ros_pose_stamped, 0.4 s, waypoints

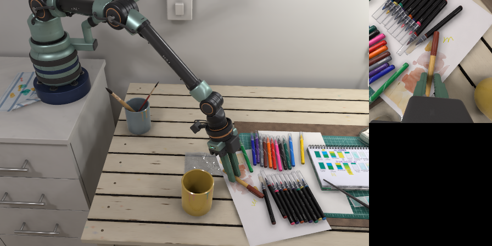R 290 559 773, 17 32 -93, 77 -63 -8, 14. Camera 868 447 1462, -75 -3 -66, -5 100 0
pose: {position: {x: 0.2902, y: 0.5594, z: 0.7732}, orientation: {x: -0.892, y: -0.414, z: -0.146, w: 0.112}}
gripper: {position: 0.0140}

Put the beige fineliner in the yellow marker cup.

pose: {position: {x: 0.2867, y: 0.5593, z: 0.7728}, orientation: {x: -0.902, y: -0.384, z: -0.151, w: 0.126}}
gripper: {position: 0.0000}
